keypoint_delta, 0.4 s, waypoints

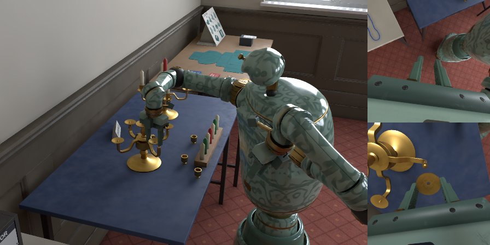R -92 792 1409, 1 100 1, 83 0 -56, 49. L 219 602 914, -25 90 35, 80 -1 60, 26. Base. Camera 985, 2 45 89, 100 -3 0

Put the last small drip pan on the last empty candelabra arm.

R510514521511501494494499504 L500500500 B500500500
